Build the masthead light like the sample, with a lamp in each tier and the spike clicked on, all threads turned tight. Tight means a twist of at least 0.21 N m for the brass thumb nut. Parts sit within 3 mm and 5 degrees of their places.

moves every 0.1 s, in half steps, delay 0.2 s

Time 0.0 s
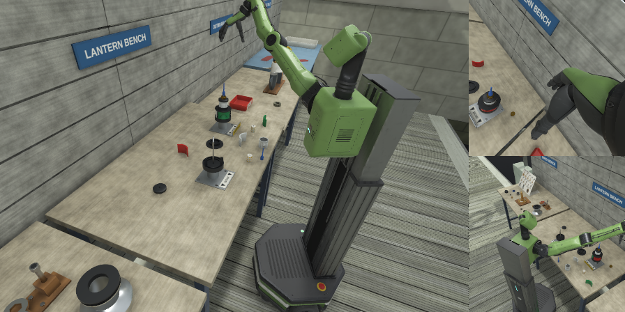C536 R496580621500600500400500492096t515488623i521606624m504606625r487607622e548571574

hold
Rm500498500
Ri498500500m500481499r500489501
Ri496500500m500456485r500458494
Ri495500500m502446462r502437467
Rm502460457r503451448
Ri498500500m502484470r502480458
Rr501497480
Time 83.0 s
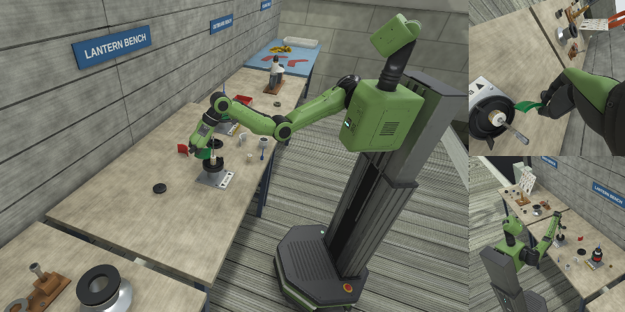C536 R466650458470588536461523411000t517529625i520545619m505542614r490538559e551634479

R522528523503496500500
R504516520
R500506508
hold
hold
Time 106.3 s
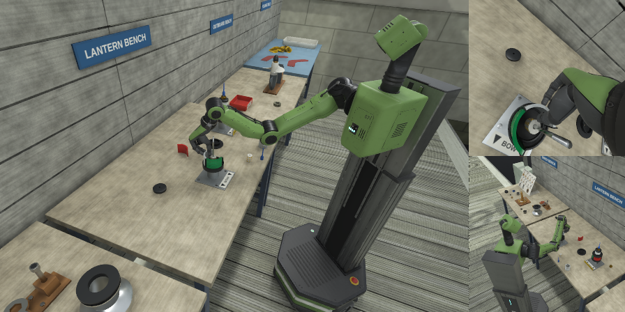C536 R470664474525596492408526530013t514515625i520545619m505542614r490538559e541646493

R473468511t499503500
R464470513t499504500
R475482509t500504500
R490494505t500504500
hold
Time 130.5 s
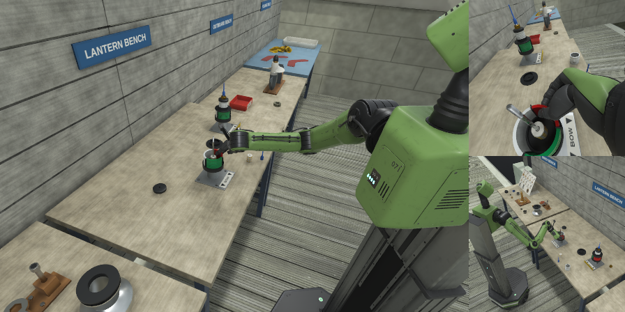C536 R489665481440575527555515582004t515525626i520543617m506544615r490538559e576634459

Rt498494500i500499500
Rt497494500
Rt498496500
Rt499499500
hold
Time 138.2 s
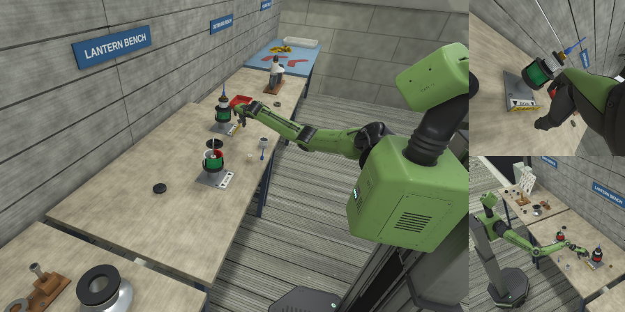C536 R511667560504589545448464577047t515504624i515589626m506543575r490540566e581640474

R462518470509472478500
R462518470509472478500
R462516470509474478500
R462514470511474480500
R461512469511472480500
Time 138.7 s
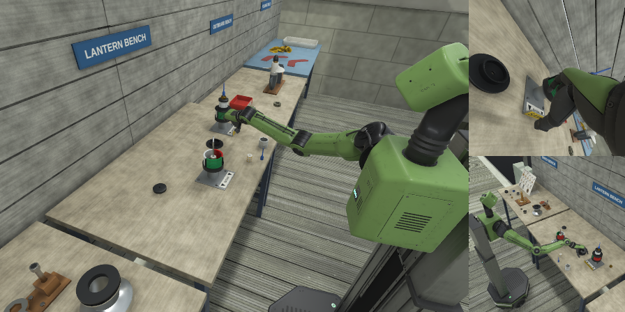C536 R501673551511583554421474556049t515503624i515590625m506544574r490540566e575643470

R459512467513472480500
R461510469513472480500
R462508467512474481500
R461508466514474483500
R459506467515472481500
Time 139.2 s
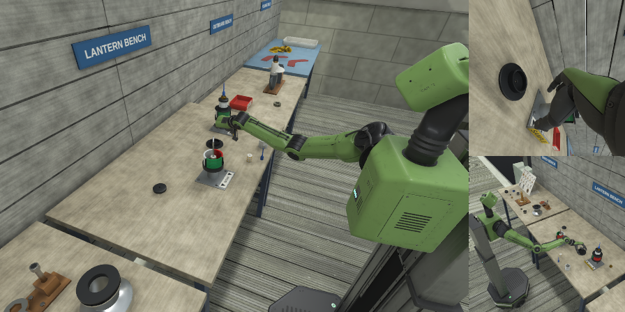C536 R491675544511575565407485533049t515503624i515590625m506544574r490540566e569646465

R459506467516474482500
R468502473512478487500
R477502478510484490500
hold
R496500496
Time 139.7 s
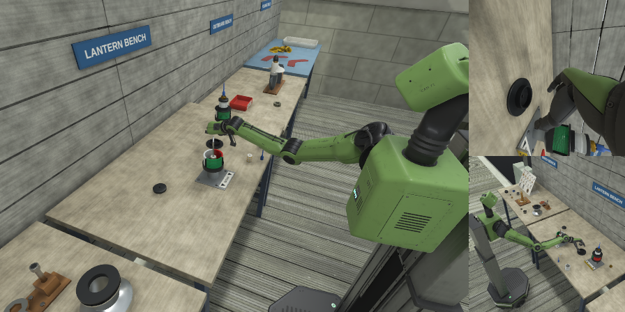C536 R480676536505564577400499508049t515503624i515590625m506544574r490540566e564647460

hold
hold
R499512499500498500500t500501500i500499500
R499524499t500505500i500494500r500500499
R500540500500498500500t500502500i500499500r500501500
R501546501500496500500
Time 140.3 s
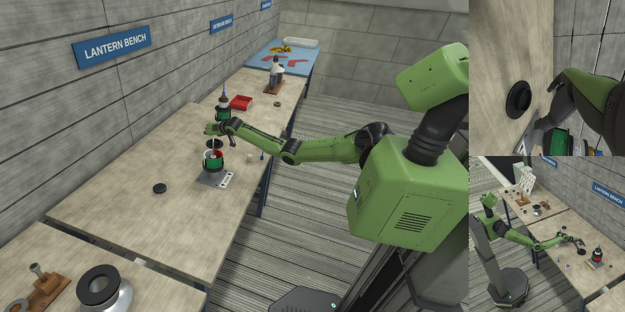C536 R479676535504563578400500505049t515503624i515590625m506544574r490540566e563647459

R501540499i500502500r500500501
R501524499
R501514499
R500510500
hold
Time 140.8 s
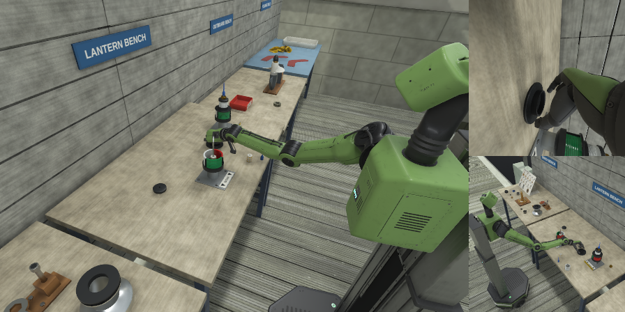C536 R479687535502563578400500503046t515505624i515588625m506544574r490540566e563649458

R499500499
hold
R500500497500500500500
R500500500t500504500i500495500
R500502500t500505500i500494500
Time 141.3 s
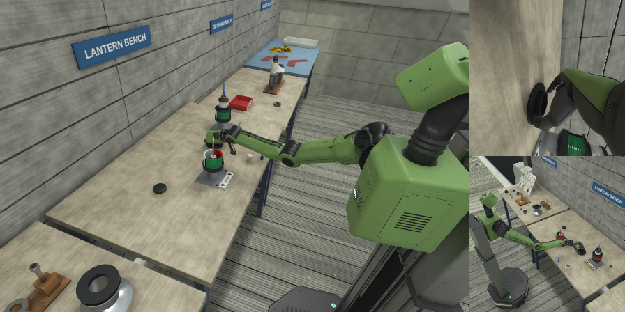C536 R479688535502563578400500503046t515505624i515588625m506544574r490540567e562649458

R500502500i500494500
R499504499t500504500i500495500
Rt500504500i500495500
R500502500t500499500i500495500
Rt501503500r500500499
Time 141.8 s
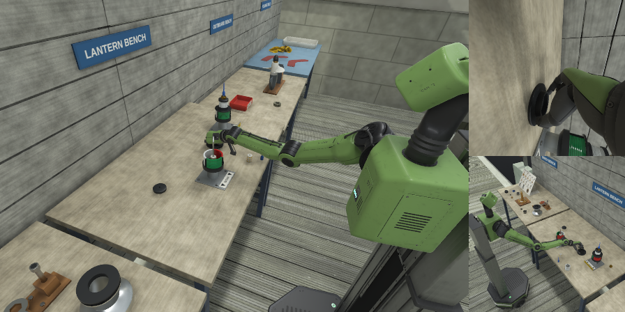C536 R479689535502563578400500502038t515510624i515581625m506544574r490540567e562648458

Rt501509500i501492500m500500498r500500497
Rt501516499i501488499m500500497
Ri501487498m500500497r500500497
Rt501516498i501485498m500500497r500500497
Rm500500497r500500497
Ri502485498m500500497r500500497
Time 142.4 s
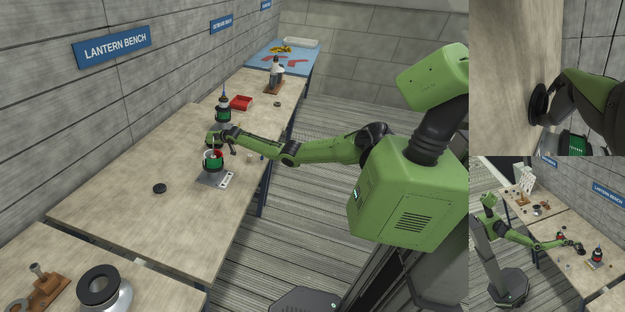C536 R479689535502563578400500502035t515512624i515579626m506544572r490540564e562648458

Rm500500497r500500497
hold
R500498500m500500497r500501497
R500488500
R499474499503500500500m500500497
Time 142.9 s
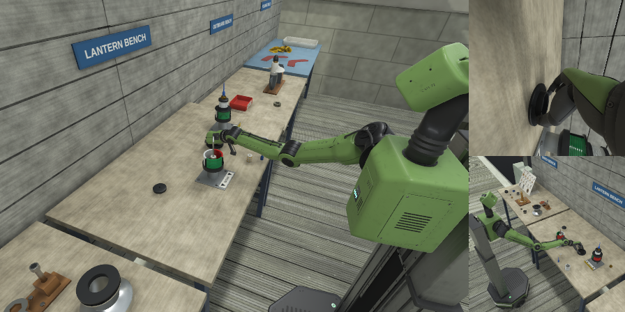C536 R479689535502563578400500502034t515512624i515579625m506544567r490540559e562648458

R496456496m500501498r500501499
R493444490
R484432474
R473426456501496499500
R470424444501494499500
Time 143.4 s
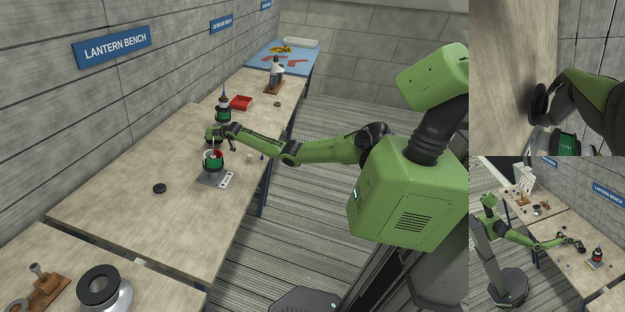C536 R478681534502562578400500503035t515512624i515579625m506545563r490542556e563649459

R472426439500492500500
R479428434500492500500
R484432433500492500500
R489434430499492499500
R493434428499492499500
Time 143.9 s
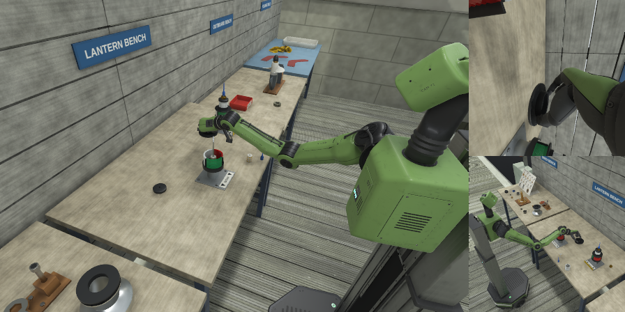C536 R472663521498562579400501497035t515512624i515579625m506545563r490542556e560649456

R496436425500490500500
R503438423500490500500
R511440423500490500500
R517442423500490500500
R523448420497490500500
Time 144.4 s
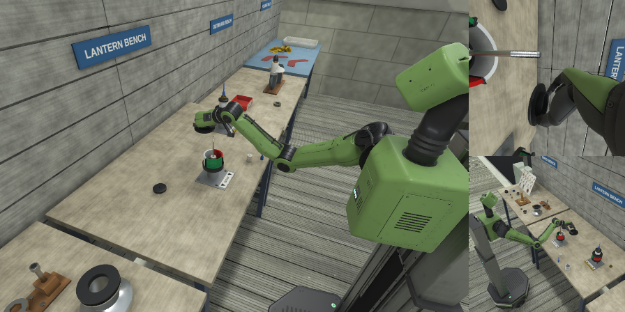C536 R470643499491562578401501488035t515512624i515579625m506545563r490542556e556650450

R531454420497490500500
R540466419500488500500
R544482423500488500500
R535506445
R522524471499496499500
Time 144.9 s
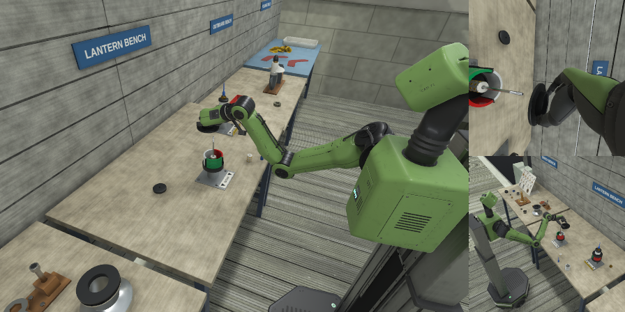C536 R477630478483562576403500478035t515512624i515579625m506545563r490542556e554653444

R508522488
hold
hold
hold
R500500500
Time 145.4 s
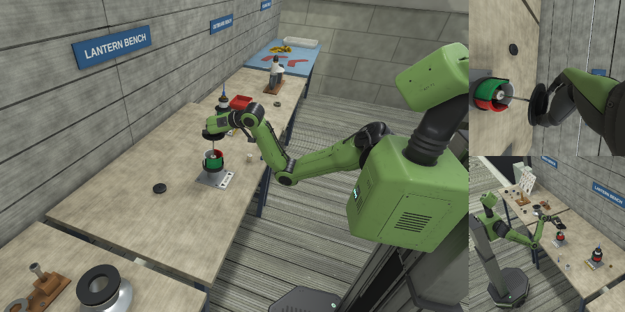C536 R482633469480563575404500474035t515512624i515579625m506545563r490542556e557658440

R500504500
R500510500499500501500
R500510500
R500508500500500500500
R500508500
R500510500
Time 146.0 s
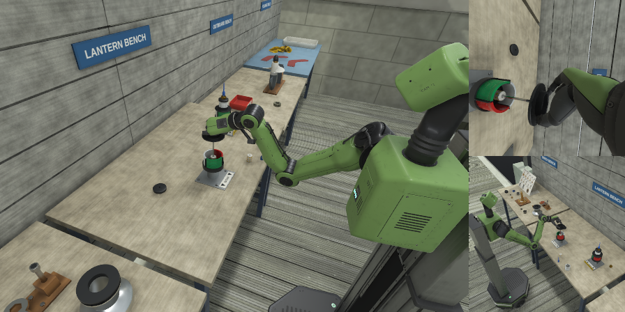C536 R482634469480563575403500474035t515512624i515579625m506545563r490542556e558659440

hold
hold
hold
R500516500
R500536500
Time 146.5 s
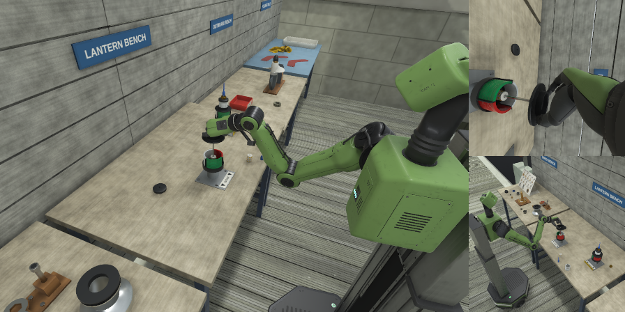C536 R482636470480563575404500474035t515512624i515579625m506545563r490542556e559660440

R500564500500498500500
R501584499500496500500
R501574499
R500550500500498500500
R500530500500498500500
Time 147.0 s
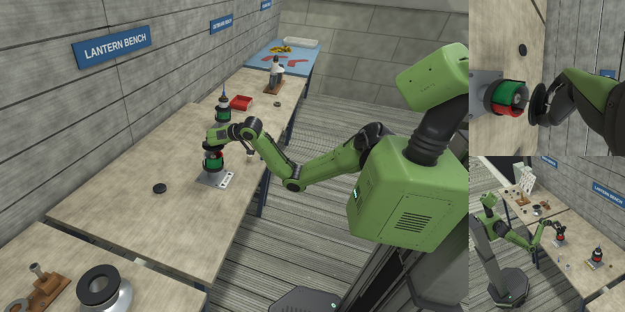C536 R482649470479563574404500472035t515512624i515579625m506545563r490542556e567666439

R500520497
R500510497
R500506500
R500502500
hold
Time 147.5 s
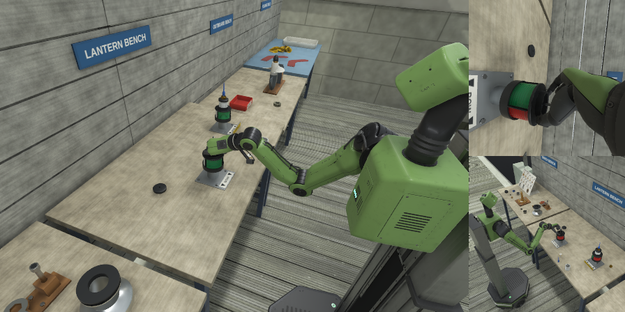C536 R482658469478563574404500471035t515512624i515579625m506545563r490542556e572669438

hold
Rt501511499i501488498r500501500
Rt500504500i500496500
Rt500499500i500501500r500499500
Rt500498500i500502500r500499500
Rt500497500i500503500
Rt500496500i500504500
Rt500494500i500507500m500499505r500499504
Rt500496500m500500506r500498506
Rm500500506r500498506
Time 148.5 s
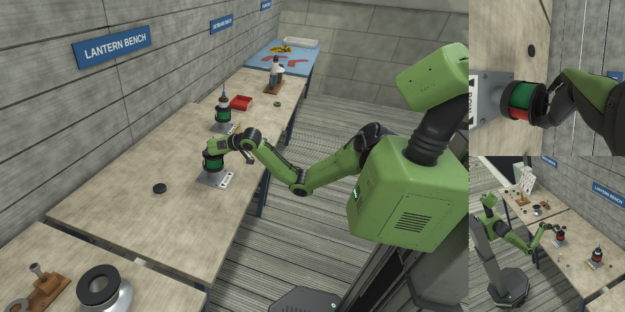C536 R482658470478563574404500471041t515508624i515583626m506545563r490542556e572669438

Rm500500506r500500506
Rm500499505
R500498497
Rr500500501
R500498497m500500501
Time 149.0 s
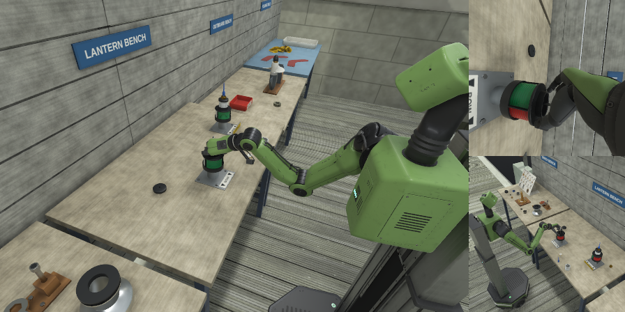C536 R482658470478563574404500471047t515504624i515589625m506544573r490540565e572669438

R501496496
R503492491500498500500
R504486484499498501500
R507476471497498500500
R514466461497496500500
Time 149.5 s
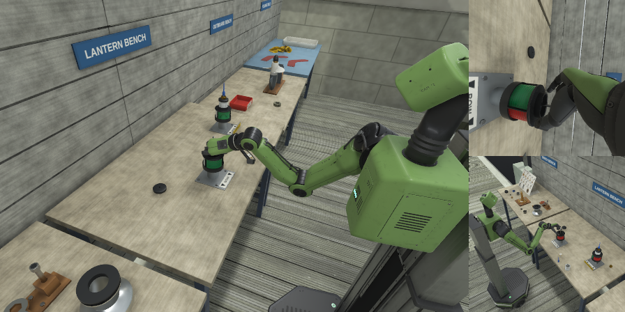C536 R482656468477563574405500470047t515504624i515589625m506544574r490540566e571669437

R530464459500494500500
R547470464504494498500
R549484477507494498500
R541496492508496497500
R523502499
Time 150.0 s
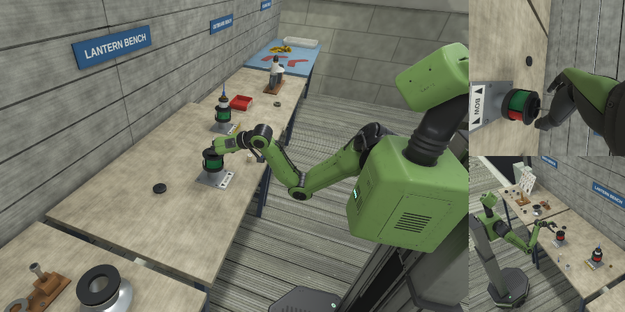C536 R490648458473563573406500466047t515504624i515589625m506544574r490540566e570670434

R507500501
hold
hold
R500500500 B500500495
B500500481
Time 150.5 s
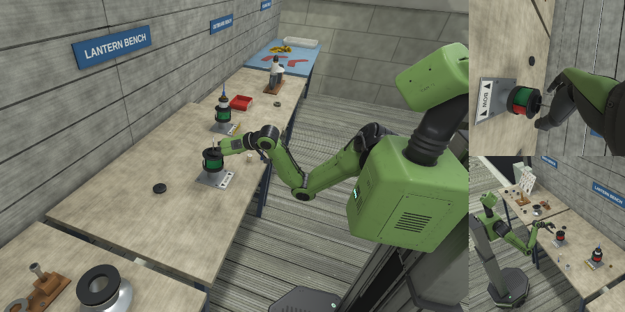C536 R494648458473561575407502465047t515504624i515589625m506544574r490540566e574671434

R501500501 B500500463
B500500454
R501500501500500500500 B500500459
B500500475
hold
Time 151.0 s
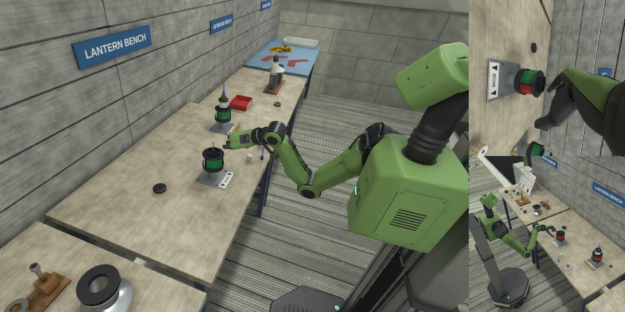C536 R506648471482561577403502475047t515504624i515589625m506544574r490540566e581671438

R497500497
hold
hold
hold
hold
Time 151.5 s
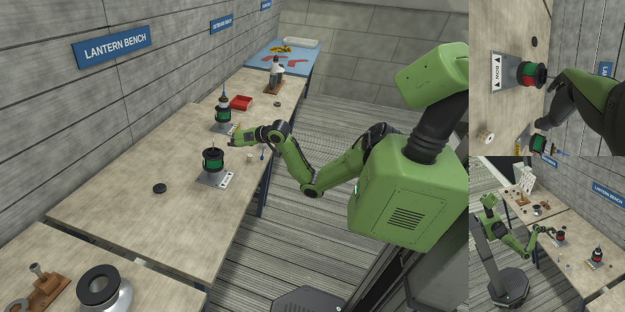C536 R508648473484561578403503478047t515504624i515589625m506544574r490540566e584671439

R505514513500504500500t500508500i500492500
R511530529497510500500t500512500i500489500
R520546546497514500500t500511500i500489500
R526554557497516500500t500501500i500498500
R530558561499518501500t501505499i501494499m500500498r500500499
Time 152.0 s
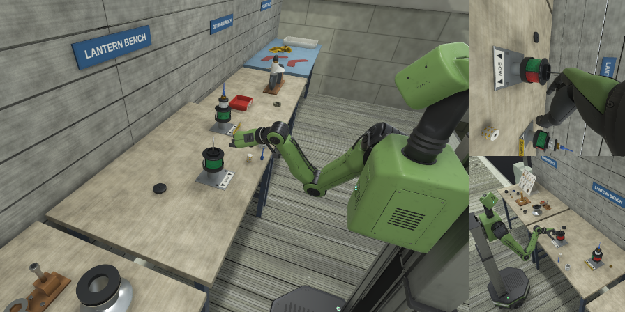C536 R510653478487562578402502482034t515513624i515580626m506544574r490540566e588672441

R533556561499516501500t500502500i500497500m499500500r500500501
R536554561500516503500t500503500r500500501
R537550560500514503500t500503500i500497500m500500501r500500501
R531540548500510503500t501509499i501490499m501500498r500500497
R524528533500508500500t500502500i500497500m501500500r500500499
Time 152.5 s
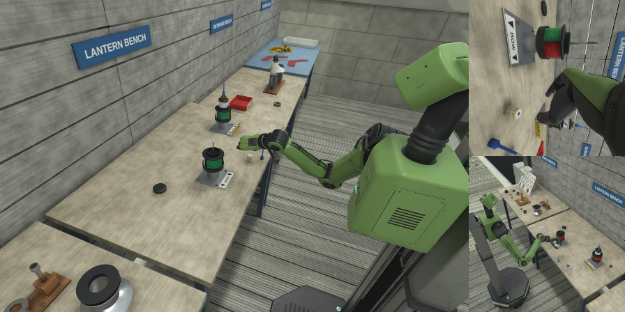C536 R519668494499563578400501498026t515518624i515575625m506543574r490540566e606670451

R512514517500504500500t500498500i500503500m500500501
R503502506r500500502
Rr500500501
hold
R500502500t500501500
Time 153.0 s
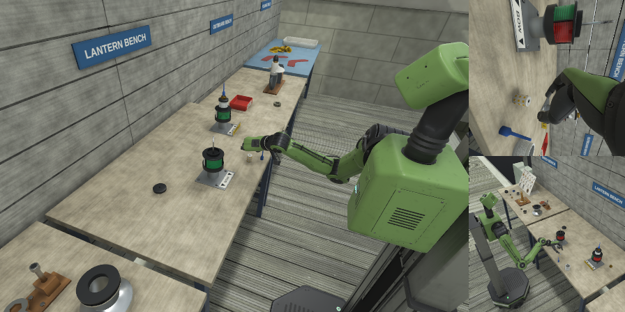C536 R524673501502563578400500502025t515519624i515574625m506543574r490540566e614667456

R500510500500498500500t500505500i500496500m500500499r500500499
R501522499500496500500t500502500i500498500m500501500r499500500
R501538499500494500500t500504500i500497500m500500499r500500499
R501546501500492500500t500499500i500501500m500500501r500500501
R501540501500494500500
R500526500500496500500
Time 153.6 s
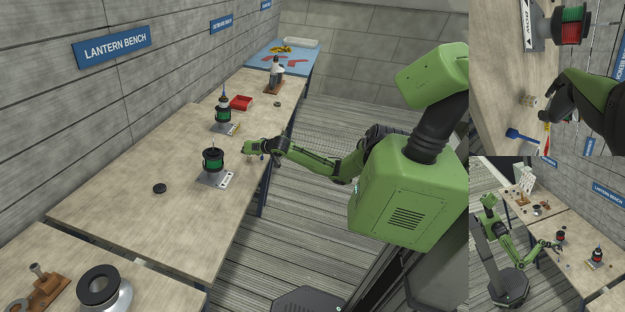C536 R524679501499563578400500499020t515523624i516571625m506544574r490540565e617667455

R500516497
R500510497500498500500
hold
hold
hold
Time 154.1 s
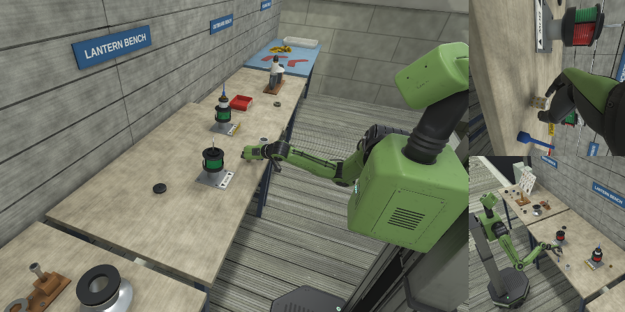C536 R524685501497563578400500496022t515521624i516573625m506544575r490540566e619668453

R499500499t500504500i500496500
R499502499
Rt500504500i500496500
R500504500t499503500i499496500
Rt499503500i499496500
Rt500503500i500496500
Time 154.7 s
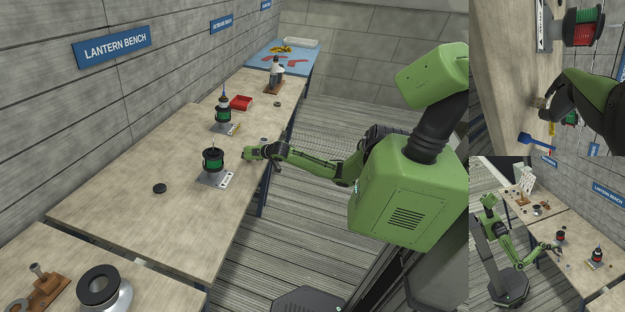C536 R524685501497563578400500496016t515525624i516569625m506544575r490540566e619668453

Rt500503500i500495500
Rt500503500i500495500
Rt500501500i500498500
Rt501505499i501495498m500500498r500500498
Rt501510498i501491497m500500497r500500497
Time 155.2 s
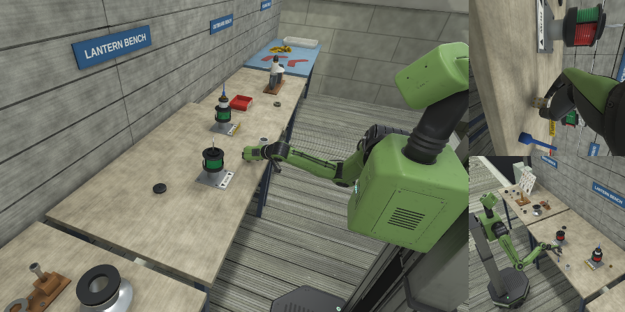C536 R524686501497563578400500496011t515528624i515564626m506544575r490540566e619668453

Rt501511497i501490497m500500497r500500497
Rt501512497i501490497m500500497r500500497
Rm500500497r500500497
R500498500i502489497m500500497r500500497
R499486499m500500497r500500497
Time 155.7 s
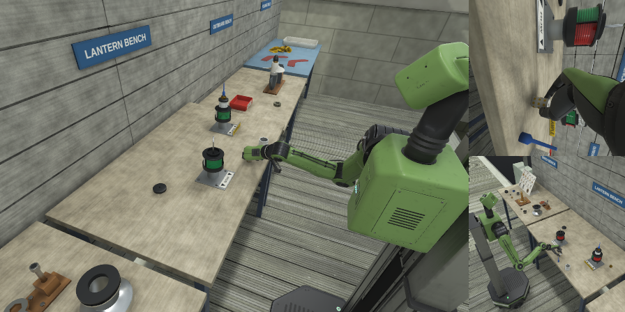C536 R524686501497563578400500496009t515529624i515563625m506544571r490540562e619668453

R499472499503500500500
R494456497504502501500m500500497r500501497
R487442496504504501500
R469428490m500500497r500501498
R448420482
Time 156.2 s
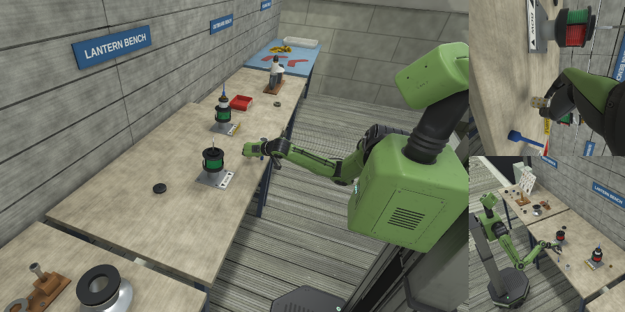C536 R523678500497561579400500497009t515529624i516563625m507544566r490541558e618668454

R437418474497498500500m500501498r500501499
R434420471497496500500
R435424467497492500500
R438426461497488500500
R439428457497486500500
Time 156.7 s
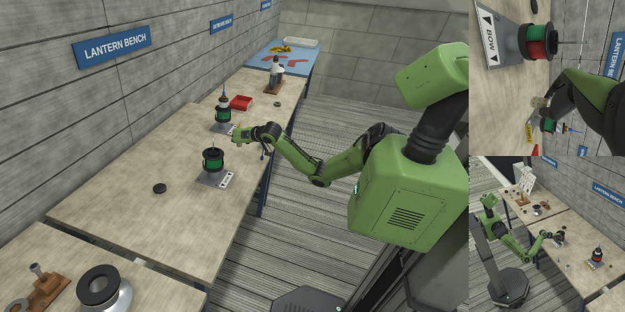C536 R508657494496562578400499495010t515529624i516563625m507545563r490542556e595668451

R440428453497484500500
R443428447499482499500
R447428445500480500500
R450432439500478500500
R454440438501478501500
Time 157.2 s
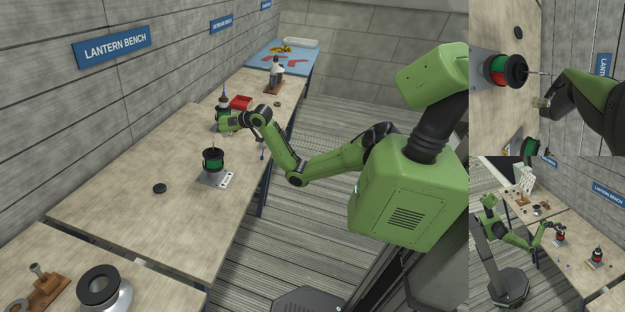C536 R493640483486564576402500482010t515529624i516563625m507545563r490542556e569661443

R466472452501482501500
R479504470501488501500
R490512485
R496504496500498500500
hold
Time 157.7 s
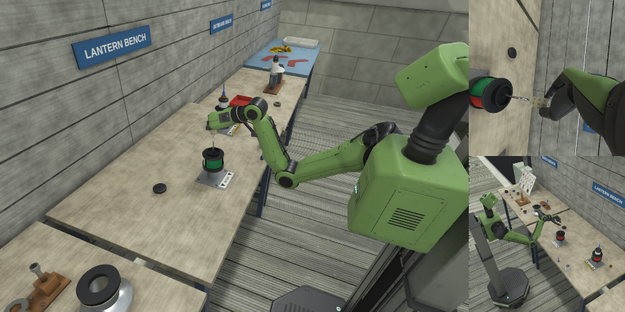C536 R482629470473563573406500466010t515529624i516563625m507545563r490542556e556655434

hold
R501500499
R501504501499502501500
R500510503497502503500
R500512500
R500510500
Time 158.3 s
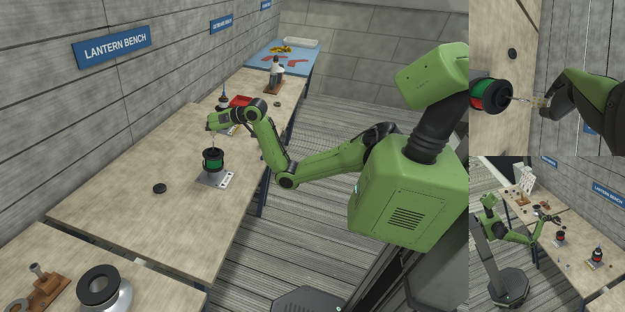C536 R482630469473563573406500465010t515529624i516563625m507545563r490542556e556656434

R500508500
R500508500
hold
hold
Rt502512497i501490497m500500499r500501500
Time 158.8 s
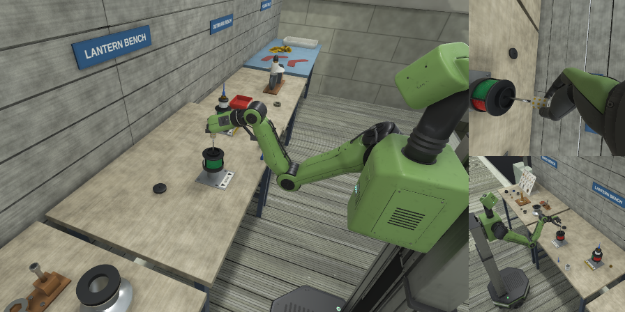C536 R482633470473563573406498466010t515529624i516563625m507545563r490542556e558658433

hold
R500502500
R500516500
R500534500
R500560500
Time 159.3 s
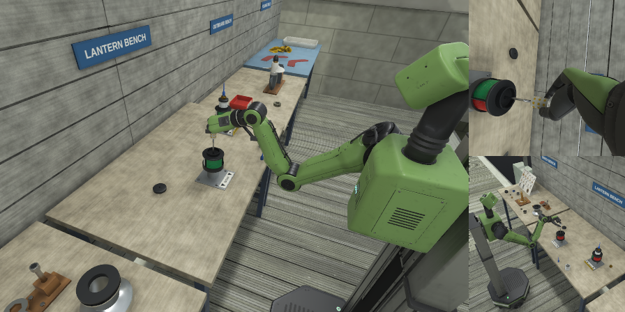C536 R482633470473563573406498466010t515529624i515563625m507545562r490543556e558658433

R500576500
R500568500
R499546499
R499528499
R499518499
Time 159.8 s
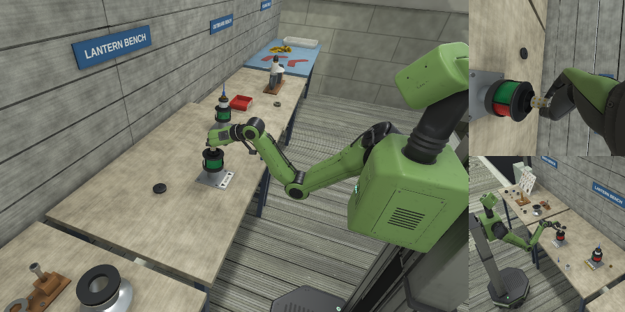C536 R482649470473563572406498466010t515529624i515563625m507545562r490543556e566666430

R500510500
R499506499501500499500
hold
R499500499500500500500
R500500500
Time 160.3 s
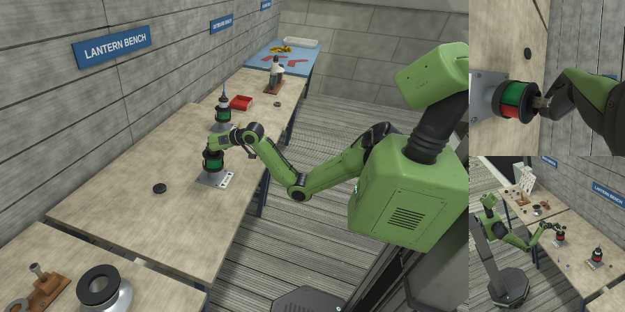C536 R482653470472563572406499466010t515529624i515563625m507545562r490543556e569668429

hold
Rt501509498i501493498
Rt500503499i500497499
R500500497t500499500i500501500
R500498497t500498500i500502500
Rt500497500i500503500
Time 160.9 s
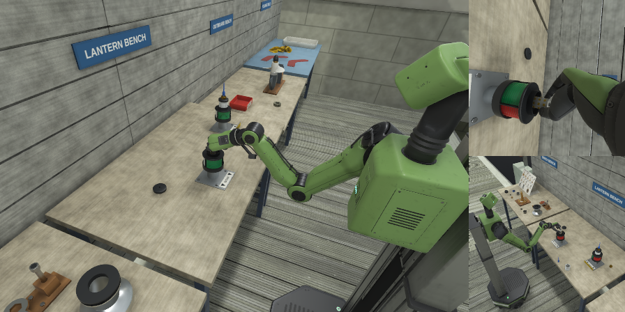C536 R482653470472563572406499466011t515528624i515564625m507545562r490543556e569668429

R500498497t500496500i500504500
R501496496t500489500i500512500m500499505r500498504
R502490489499498499500t500482500i500519500m500499506r500499505
R506480479497498500500i500516500m500500507r500499505
R513468466496496502500m500500506r500499505
